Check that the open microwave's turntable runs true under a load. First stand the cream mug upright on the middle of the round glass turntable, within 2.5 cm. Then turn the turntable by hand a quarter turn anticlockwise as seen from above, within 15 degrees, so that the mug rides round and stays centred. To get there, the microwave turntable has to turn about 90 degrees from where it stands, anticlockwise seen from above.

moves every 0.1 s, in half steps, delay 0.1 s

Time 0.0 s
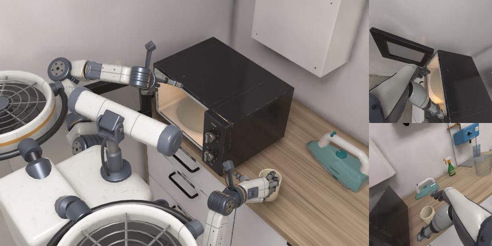C543 R561775489509547588600494493096t515488623i521606624m504606625r487607622l472604602e515806406 L491739559573556539565461435096t515512623i521394624m504394625r487393622l472396602e410716540

hold
R500506500 L500506500
R500520500e500518500 L500520500e500518500
R500536500e502536500 L500536500e500536500
R500546500e498546500 L500546500e500546500
R500548500e494544496 L500550500e500546502
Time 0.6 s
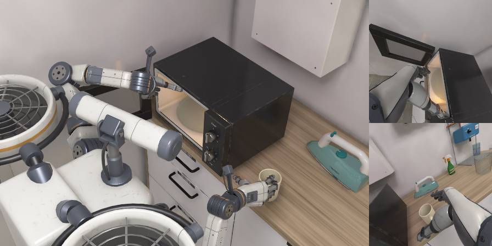C543 R561781489509547588600494493096t515488623i521606624m504606625r487607622l472604602e515810405 L491745559573556539565461435096t515512623i521394624m504394625r487393622l472396602e410720540

R500546500e496540496 L500546500e500542502
R500538500e502540502 L500536500e500538500
R500520500e511532509 L500518500e500528498
L500504500
hold
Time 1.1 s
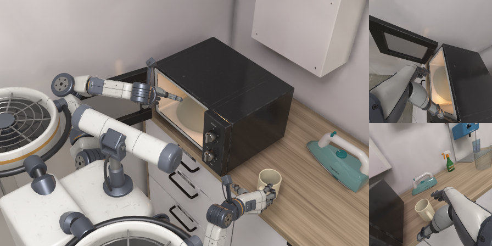C543 R561790489509547588600494493096t515488623i521606624m504606625r487607622l472604602e515821406 L491754559573556539565461435096t515512623i521394624m504394625r487393622l472396602e410731540

hold
hold
L500502500
R506502494 L504506496494500498500
R511504483 L511512489488502495500
R519510471 L521520481477504489500
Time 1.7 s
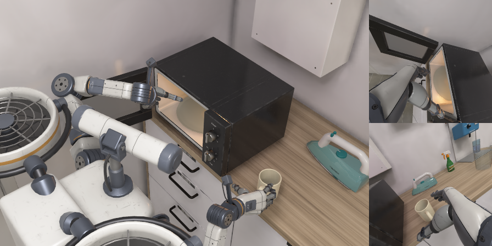C543 R562790489509547588600494493096t515488623i521606624m504606625r487607622l472604602e515821405 L492755558574556538565459436096t515512623i521394624m504394625r487393622l472396602e411731540

R530514456 L528528470465504486500
R537518446 L532534462457506484500
R541520440 L536538458453506482500
R543520436 L538538456451506481500
R545520436 L536536454451506481500
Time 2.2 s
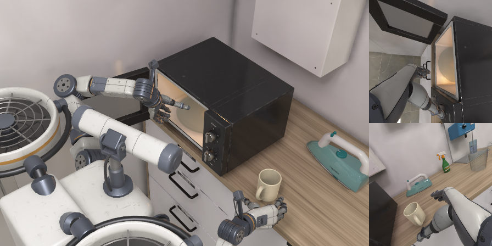C543 R570794476509547588600494493096t515488623i521606624m504606625r487607622l472604602e514818391 L500762549582555516555432451096t515512623i521394624m504394625r487393622l472396602e412734542

R545522434e490470432 L535534450449504481500e498516504
R543520436e491468438 L535534450449504483500e498516504
R537516444e491472452 L533534450451504483500e498520506
R532514454 L531534450451504483500
R524512467 L533536450451502481500
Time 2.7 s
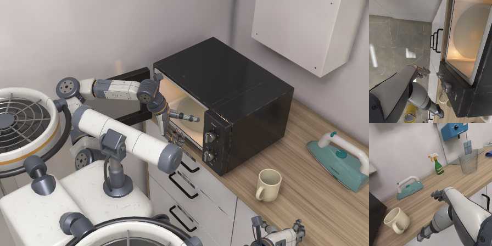C543 R582800459509547588600494493096t515488623i521606624m504606625r487607622l472604602e511811374 L510771535591540489539409489096t515512623i521394624m504394625r487393622l472396602e412739544

R515508479 L535536450451500481500
R507504490 L535538450453496480500
L537538450453494478500
R500500500 L540538452453490478500
L542540454453486480500
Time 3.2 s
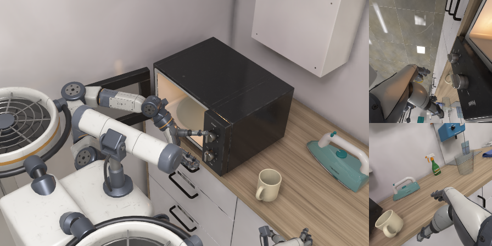C543 R585801454509547588600494493096t515488623i521606624m504606625r487607622l472604602e510808370 L521780521597514479521408532096t515512623i521394624m504394625r487393622l472396602e414745546

L540538458455482482500
L542538458455478482500
L544538458455476484500
L542536460457474488500
L542534462457470490500
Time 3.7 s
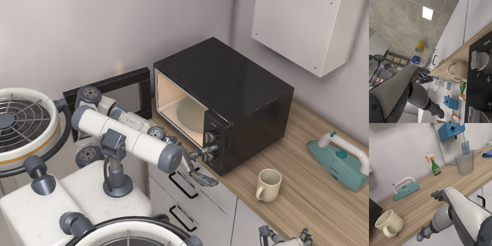C543 R585801454510547588600494493096t515488623i521606624m504606625r487607622l472604602e510808370 L533789510600491497496430571096t515512623i521394624m504394625r487393622l472396602e425753550

L542534464459468490500e578538504
L542534468460468492500e580552496
L543532472462468494500
L545530472462466496500
L545532474462464500500
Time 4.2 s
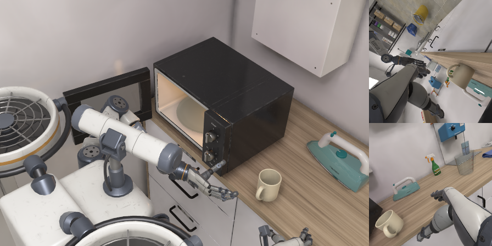C543 R585801454510547588600493493096t515488623i521606624m504606625r487607622l472604602e510808370 L545798503594489531467463587096t515512623i521394624m504394625r487393622l472396602e446764549

L547530476462462502500
L547528478464462504500
L547530476466462506500
L547530476466462508500e571542442
L539524478470466510500
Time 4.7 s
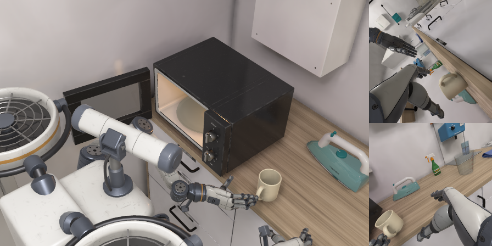C543 R585801454510547588600494493096t515488623i521606624m504606625r487607622l472604602e510808370 L557808498576508564437491577096t515512623i521394624m504394625r487393622l472396602e467780538

L533522478474472509500
L521516485482480507500
L514508491488488505500
L506504496
hold
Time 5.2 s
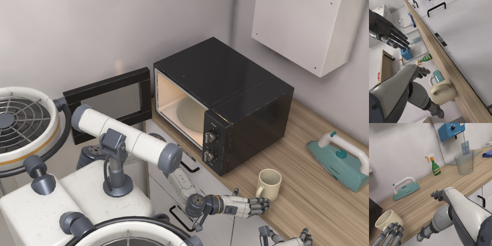C543 R585801454510547588600494493096t515488623i521606624m504606625r487607622l472604602e510808370 L564814494558528576420500560096t515512623i521394624m504394625r487393622l472396602e478786527

L500500500500500500500
hold
L502500502
L506502508
L515504515
L525506527
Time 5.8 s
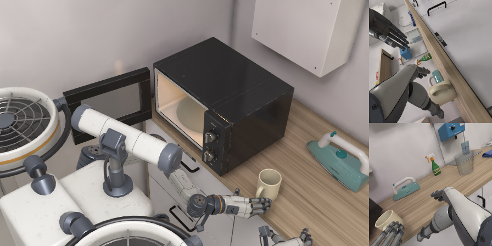C543 R585801454509547588600494493096t515488623i521606624m504606625r487607622l472604602e510808370 L565814495557529577420500560096t515512623i521394624m504394625r487393622l472396602e478786527

L536510538
L540512544500502500500e504486506
L542512544
L536508540
L530508534t500499500r500502500l500501501
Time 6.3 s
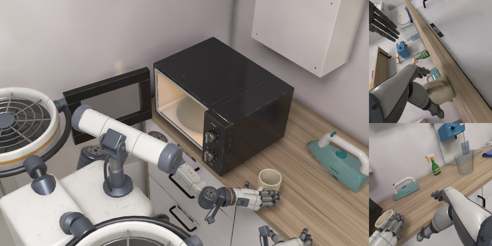C543 R585801454509547588600494493096t515488623i521606624m504606625r487607622l472604602e510808370 L575817506558529576420500560096t515512623i521394624m504394625r487393622l472396602e479784528

L521506527t500493502i500504501m500502500
L517504521t500497501m500504500r500504500l500502501
L511502513
L507502510
L504500504
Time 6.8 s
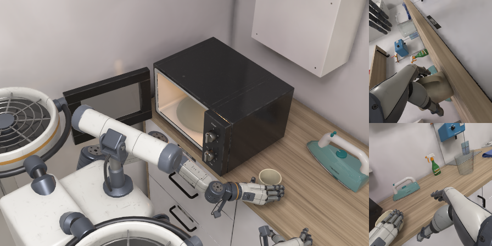C543 R585801454509547588600494493096t515488623i521606624m504606625r487607622l472604602e510808370 L580818512558529576420500561096t515509624i521398625m504397625r488398622l472398603e479783527

hold
L500500500
Lt500494500i500506500m500506500r500506500l500502501
Lt500488500i500513500m500512500r500512500l500506503
Lt500489500i500512500m500512500r500512500
Lt500490500i500511500m500512500r500512500l500505502
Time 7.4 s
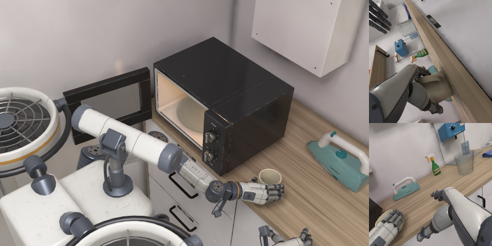C543 R585801454509547588600494493096t515488623i521606624m504606625r487607622l472604602e510808370 L580818512558529576420500561082t515502625i521406626m504404625r488404622l472401605e480783527

Li500503500m500501500r500501500l501508503
Lt501476500i500509501m500503500r500502500
Lt502460495i500517499m500506499r500504500
Lt502456493i499521499m500510499r500506500l500503501
Lt502456492i499523498m500512499l500505501
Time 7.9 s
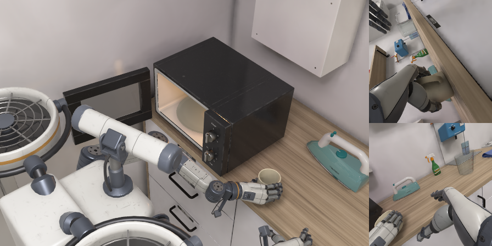C543 R585801454509547588600494493096t515488623i521606624m504606625r487607622l472604602e510808370 L580818513558529576420500561070t515496625i521411626m504410625r487409622l473409608e480783527

L500494496
L498484494i500523498
L493472490r501506500l500504501
L491462488
L491466490
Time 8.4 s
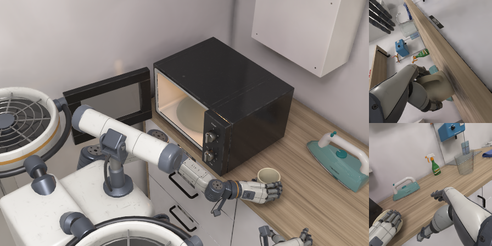C543 R585801454509547588600494493096t515488623i521606624m504606625r487607622l472604602e510808370 L579815511558529576421500561070t518495625i521411626m504410625r487410622l472412609e479782528

L496478494t498457492i500524498
L498486496
Lt497457492l501503501
hold
L500500500t496457491
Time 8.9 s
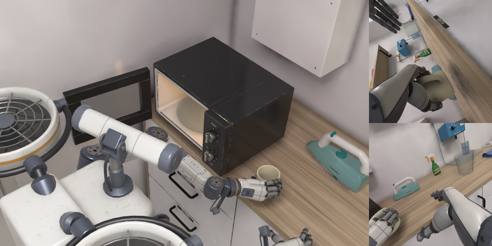C543 R585801454509547588600494493096t515488623i521606624m504606625r487607622l472604602e510808370 L578810510558529576421500561070t518495625i521411626m504410625r488410622l473411609e479780529

L498500500
L488498499500504500500e495490510
L474498497500506500500
L452494499500510500500
L430492498500516500500
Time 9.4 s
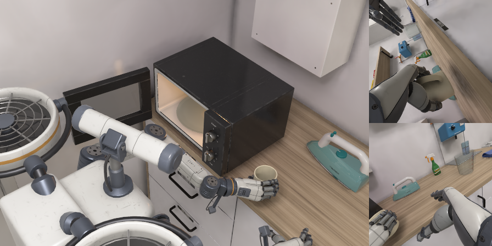C543 R585801454509547588600494493096t515488623i521606624m504606625r487607622l472604602e510808370 L574810509561529574423500563070t517495625i521411626m504410625r488410622l473411609e478779531

L414486501500520500500t495457492m501512499l501503501
L404484499500522500500
L406480501500522500500
L404478503500522502500e402466541
L404476507500522500500i499523498l501503501
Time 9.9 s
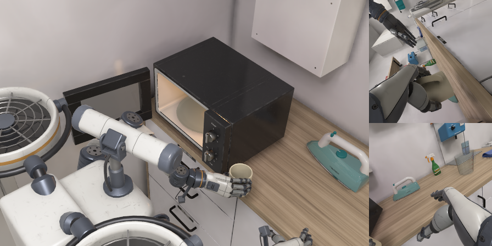C543 R585801454509547588600494493096t515488623i521606624m504606625r487607622l472604602e510808370 L550806509574529560437500578070t515496625i521411626m504410625r488410622l473410609e456776545

L408480509500522500500
L409482515500520500500
L407484523500518500500t498457492l501502501
L410488533500514500500
L418490538500510500500
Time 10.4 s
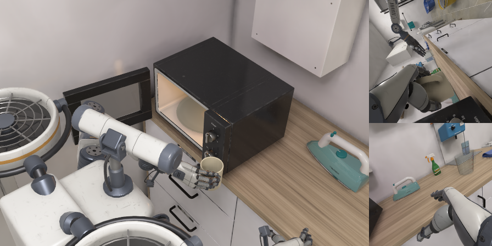C543 R585801454509547588600494493096t515488623i521606624m504606625r487607622l472604602e510808370 L525801513585529545453500588070t515496625i521411626m504410626r488410622l473409609e423767549

L444496531
L467500524
L477502521
L479500521
L477500519
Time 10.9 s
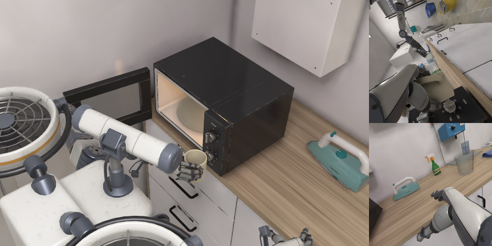C543 R585801454509547588600494493096t515488623i521606624m504606625r487607622l472604602e510808370 L513801520586529542456500590070t515496625i521411626m504410626r488410622l473409608e402762541

L477500519500498500500
L479500523500496500500
L480498531500496500500
L478500537500496500500
L476500537500494500500
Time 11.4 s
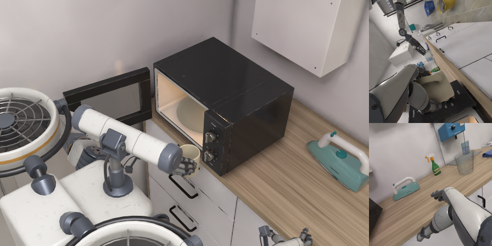C543 R585801454509547588600494493096t515488623i521606624m504606625r487607622l472604602e510808370 L507801527585529545453500588070t515496625i521411626m504410626r488410622l473409608e395758537

L478498539500494500500
L479498561500488502500t499457492l499502501
L482500579500482502500
L493500589500480500500
L503500592500480500500
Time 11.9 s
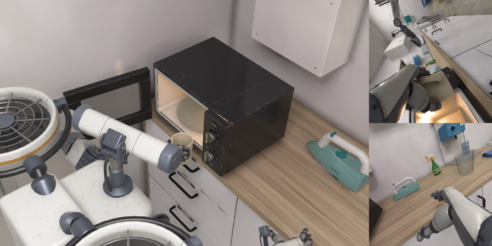C543 R585801454509547588600494493096t515488623i521606624m504606625r487607622l472604602e510808370 L501801544579529554443500582070t515496625i521411626m504410626r488410622l472409609e391753534

L513498589500480500500
L521498589500480500500
L529498587502480500500
L533498588502480500500
L539498586500482500500
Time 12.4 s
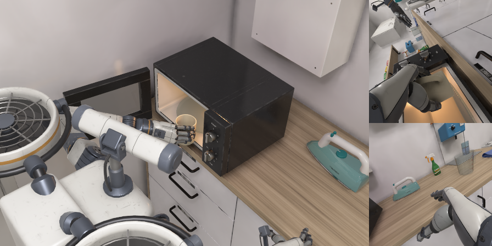C543 R585801454510547588600494493096t515488623i521606624m504606625r487607622l472604602e510808370 L506801569567530568429500570070t515496625i521411626m504410626r488410622l472409609e396758538

L545498588500480500500
L549500588502480500500
L549504586500482500500
L546504580502482500500
L544504570502484500500t500457492l501502501
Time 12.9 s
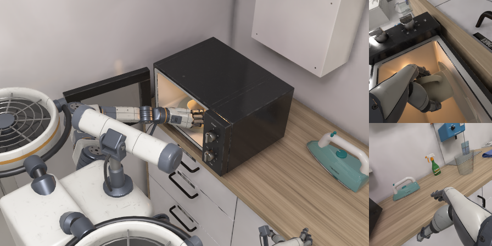C543 R585801454510547588600494493096t515488623i521606624m504606625r487607622l472604602e510808370 L518802593554530579418500557070t515496625i521411626m504410626r488410622l472409609e411766545

L539510560500486500500
L535502554502488500500
L528504543502490500500
L524500535502492500500
L517502523500494500500
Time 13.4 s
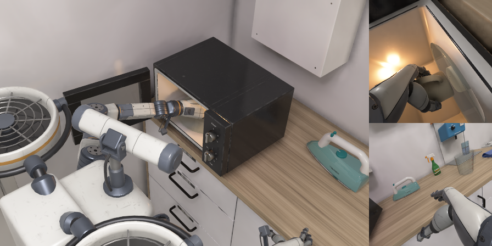C543 R585801454510547588600494493096t515488623i521606624m504606625r487607622l472604602e510808370 L528804608544529585411500546070t515495625i521411626m504410626r488410622l473409609e427769549

L513498515
hold
hold
hold
hold
L500500500
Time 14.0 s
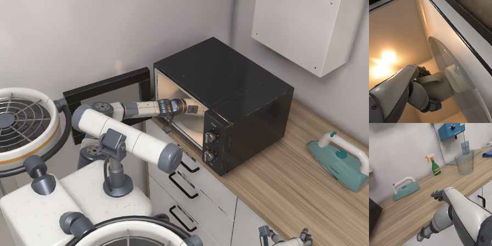C543 R585801454509547588600494493096t515488623i521606624m504606625r487607622l472604602e510808370 L530804611543529586410500544070t515496625i521411626m504410626r488410622l473409609e432769549

L500504500
L500506498
L500508498
L500508500
L500498500
